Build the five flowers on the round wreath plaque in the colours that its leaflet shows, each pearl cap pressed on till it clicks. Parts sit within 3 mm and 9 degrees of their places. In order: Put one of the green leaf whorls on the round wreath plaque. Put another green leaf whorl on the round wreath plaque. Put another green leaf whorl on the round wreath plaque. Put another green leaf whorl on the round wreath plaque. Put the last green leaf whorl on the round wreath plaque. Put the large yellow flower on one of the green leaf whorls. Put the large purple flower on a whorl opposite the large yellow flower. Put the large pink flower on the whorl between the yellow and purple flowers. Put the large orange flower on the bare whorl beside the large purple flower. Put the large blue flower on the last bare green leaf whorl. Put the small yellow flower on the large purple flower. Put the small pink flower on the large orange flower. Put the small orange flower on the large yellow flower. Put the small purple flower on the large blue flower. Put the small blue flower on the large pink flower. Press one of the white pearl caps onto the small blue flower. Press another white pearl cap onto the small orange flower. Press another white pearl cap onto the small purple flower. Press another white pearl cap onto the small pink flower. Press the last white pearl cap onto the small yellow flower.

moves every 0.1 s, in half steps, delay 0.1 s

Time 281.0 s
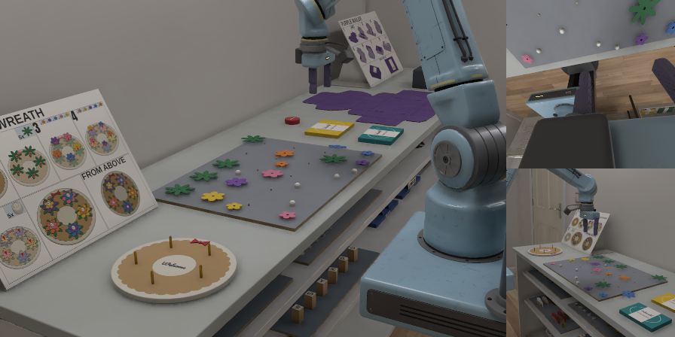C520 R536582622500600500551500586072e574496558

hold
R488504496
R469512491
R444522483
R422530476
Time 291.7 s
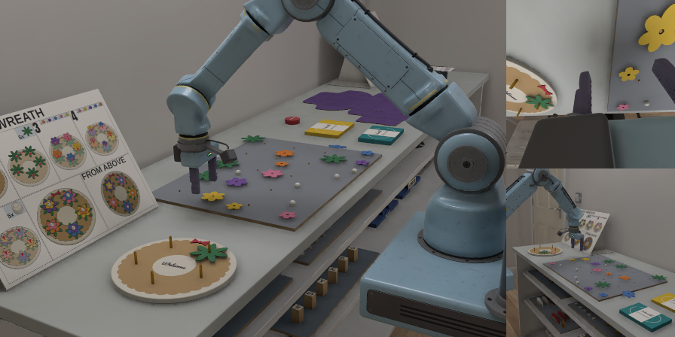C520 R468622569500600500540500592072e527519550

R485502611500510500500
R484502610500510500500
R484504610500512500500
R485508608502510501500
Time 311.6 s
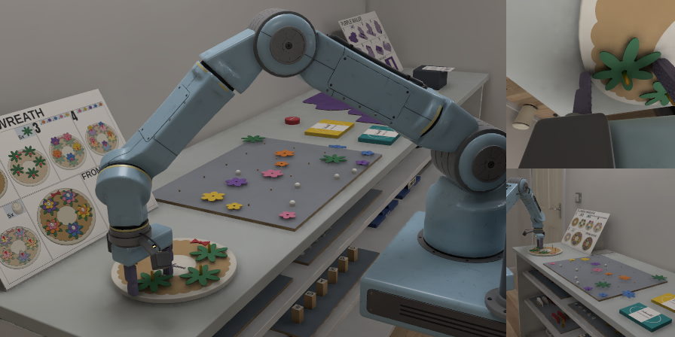C520 R448634485499600500560500580072e511533499

R503466505
R514450524e523462526
R526444547
R540458571
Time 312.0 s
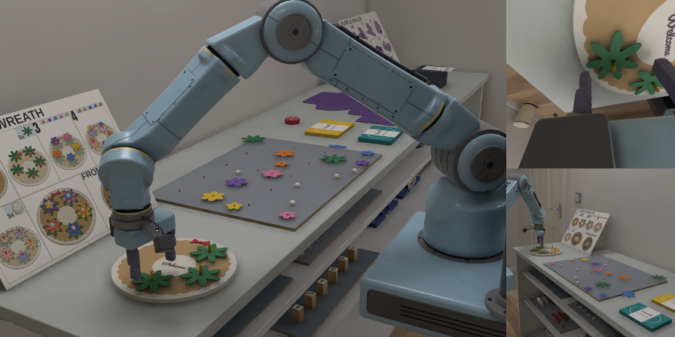C520 R450626488499600500560500580072e514528501

R552478585
R556494594
R556498594
R557500592
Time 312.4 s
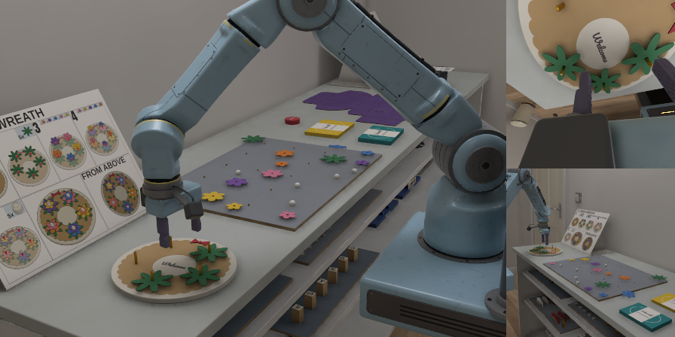C520 R461622507499600500560501580072e521518512

R556500594
R556500594
R556500594
R556500594500502500500
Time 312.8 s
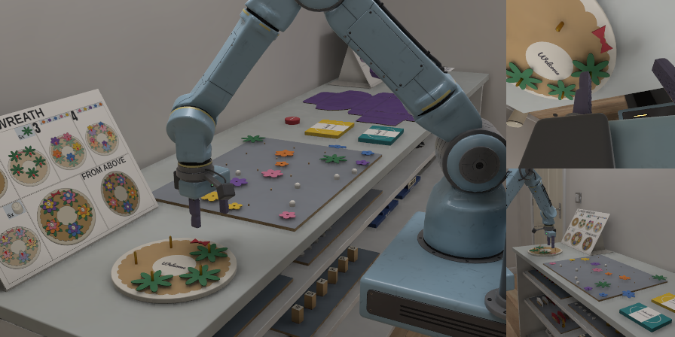C520 R474622527499600500560501580072e528511524

R557500595
R557500595
R556500594
R554500592
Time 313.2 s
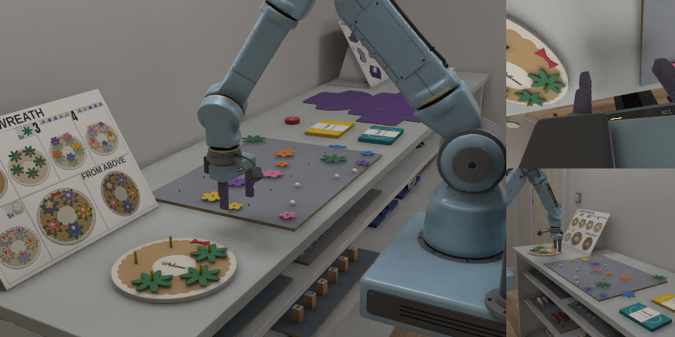C520 R486622547499600500561501579072e535507535

R556500594
R556498594501502498500
R556500594
R554500592
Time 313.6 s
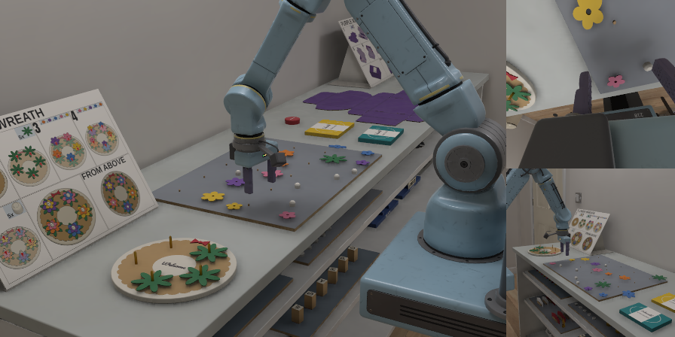C520 R498622567500600500561500579072e542506546

R557500595
R556500594
R556500594
R556500594
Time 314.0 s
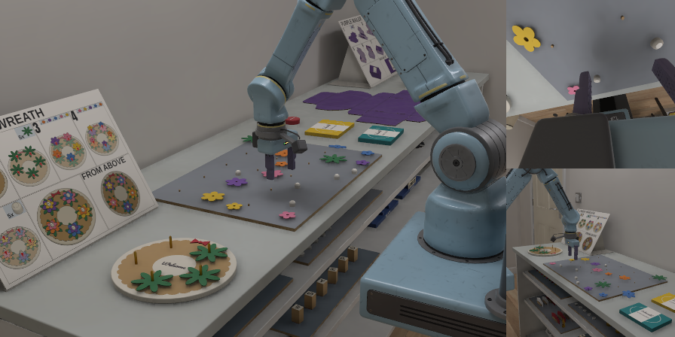C520 R511622588500600500562500579072e550506557

R556500594500502500500
R556500594
R557500592
R557500595
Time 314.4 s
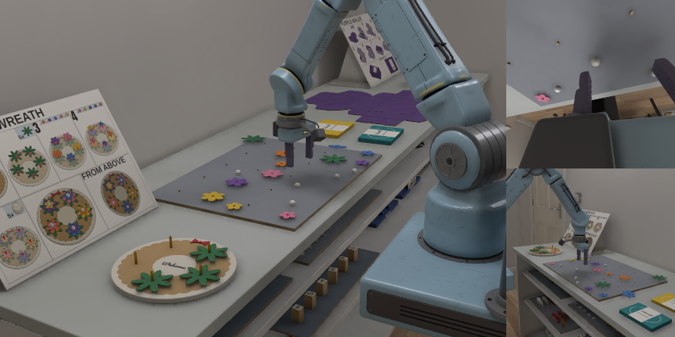C520 R523622608500600500562500578072e558508568

R556502594
R556502594
R557504592
R554508592
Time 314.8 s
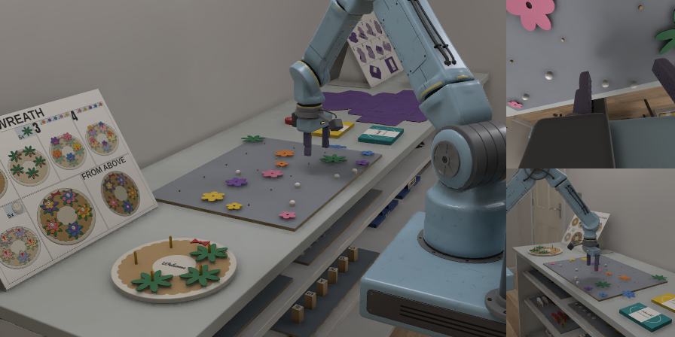C520 R535622628500600500562500578072e565513579

R551514587e535536552
R540520565500502500500
R527522540
R509514518
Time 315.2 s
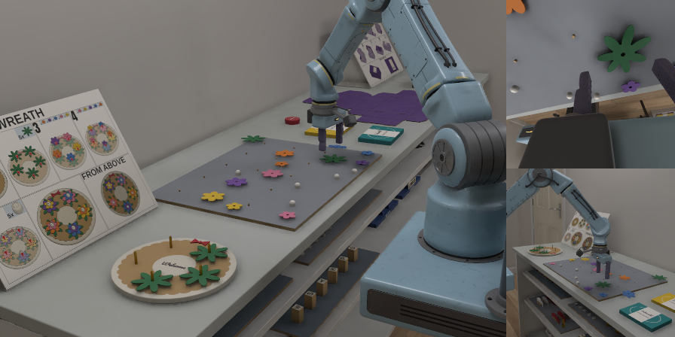C520 R545626644500600499563501578072e572520589

hold
R500500500
hold
R500504500
R499516494
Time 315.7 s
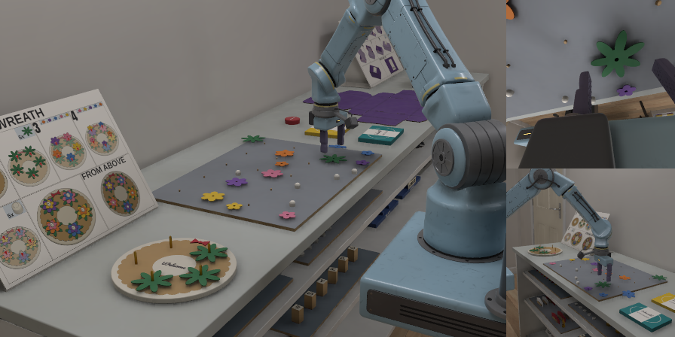C520 R546627646500600500563500578072e573522591

R501530493500502500500
R501532493
R501528496
R500520500
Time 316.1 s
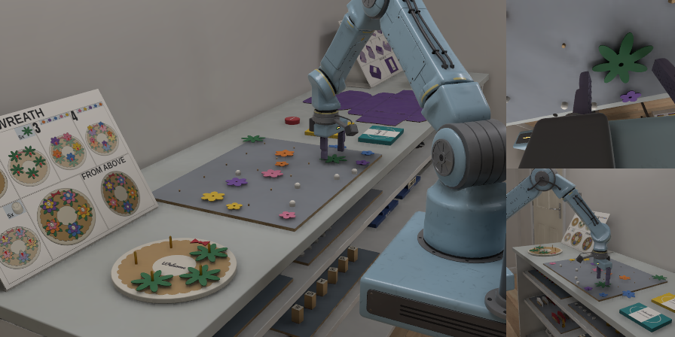C520 R546632645500600500563500577072e572524592

R502514501
R502508501
R503502503
hold
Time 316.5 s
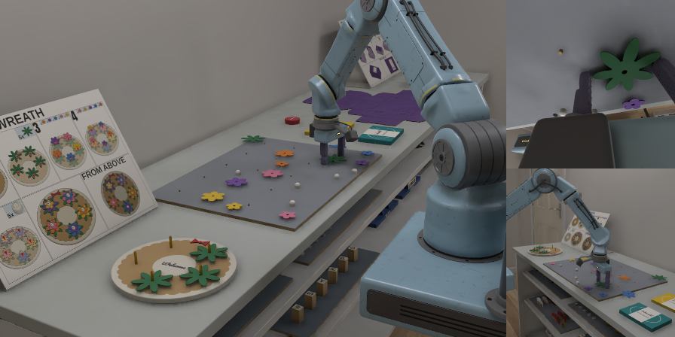C520 R547635644500600500563500577072e571526594

hold
R500500500500500500460
R500500500500500500460
R500500500500500500460
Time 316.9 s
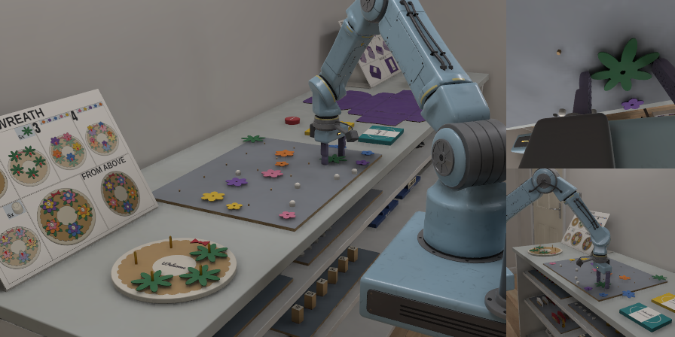C520 R547635645500600500563500577068e572526594

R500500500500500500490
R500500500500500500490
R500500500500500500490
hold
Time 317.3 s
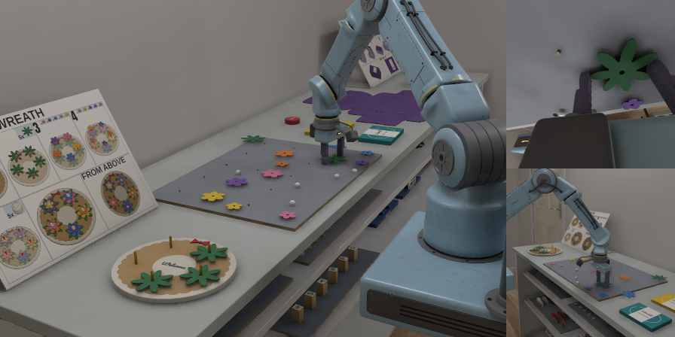C520 R547635645500600500563500577065e572526594

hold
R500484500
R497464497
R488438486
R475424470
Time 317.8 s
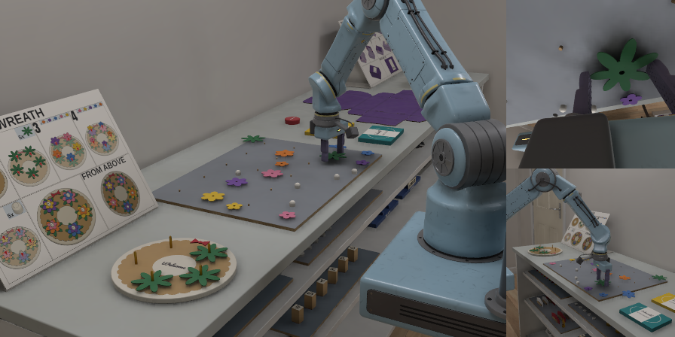C520 R547632645500600500563500577065e572524592

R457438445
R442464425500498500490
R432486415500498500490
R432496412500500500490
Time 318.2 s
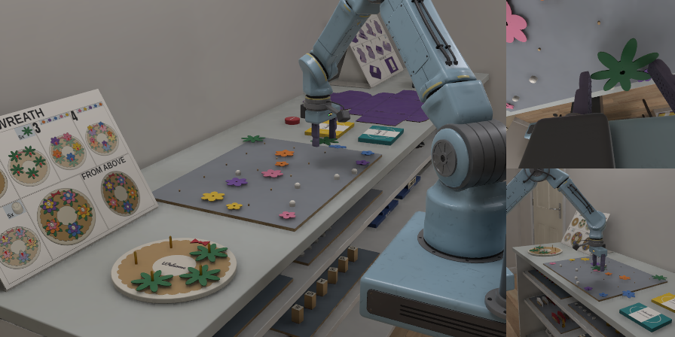C520 R538619634500600500563500578067e569514582

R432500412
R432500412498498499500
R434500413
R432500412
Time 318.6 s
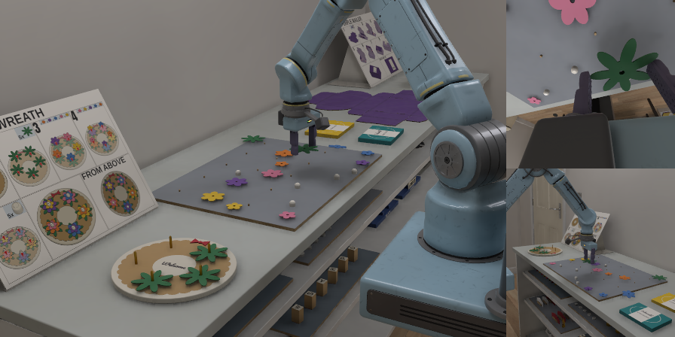C520 R523618615500600500563500578065e560509572

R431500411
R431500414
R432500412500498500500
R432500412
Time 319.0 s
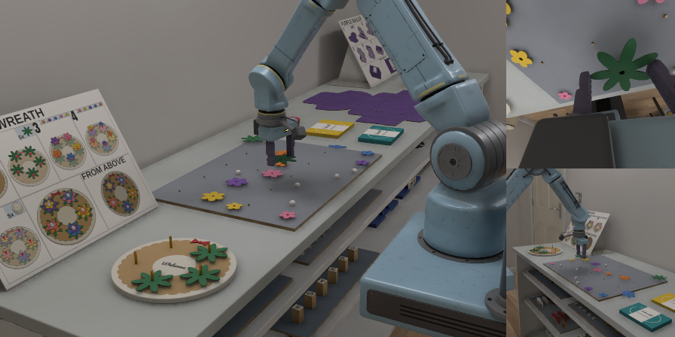C520 R508619596500600500563500578065e551507562

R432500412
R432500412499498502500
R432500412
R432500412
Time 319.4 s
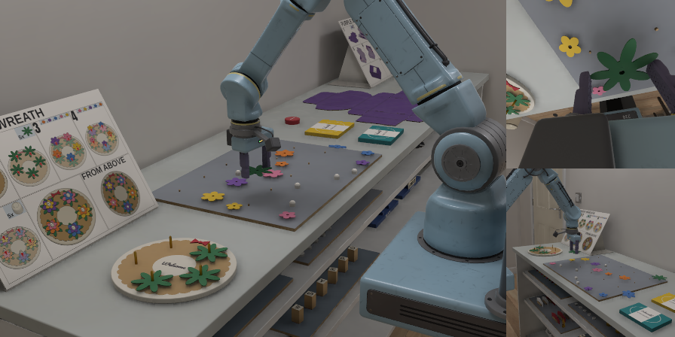C520 R493618577500600500562500579065e543508552

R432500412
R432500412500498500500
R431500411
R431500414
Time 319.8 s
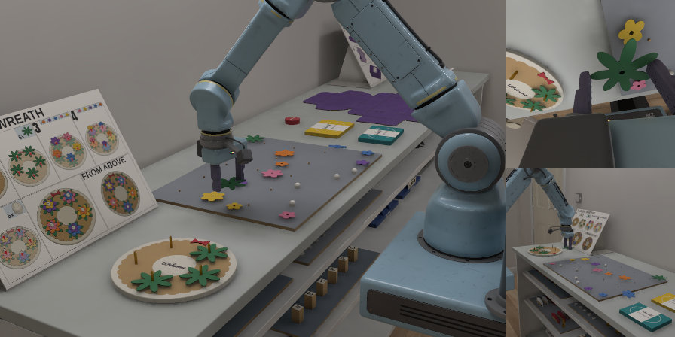C520 R478618558500600500561500579065e534510542

R432500412
R432500412e463526460
R432500412500498500500
R432500412
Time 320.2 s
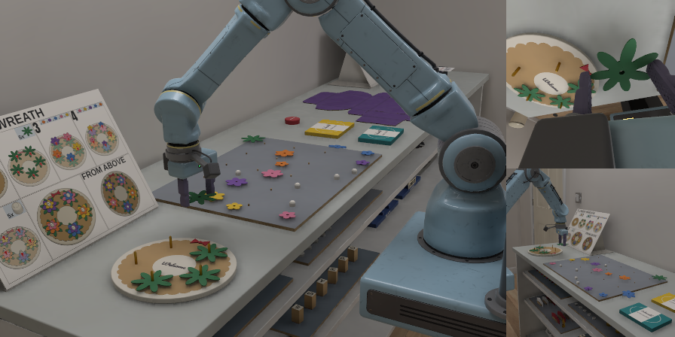C520 R463618539500600500561500579065e526515532

R432502412
R431500414
R432500415
R436500417
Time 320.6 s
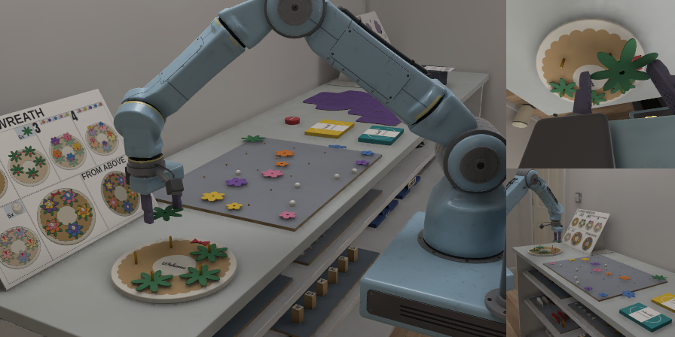C520 R448618520500600500560500580065e517523522

R449502433499498502500
R465502454
R483500479
R495500493
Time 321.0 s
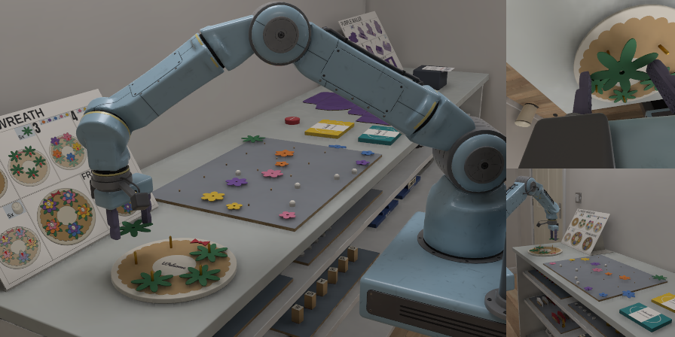C520 R437618506500600500559500581065e510532513

hold
hold
R505518497
R509534492
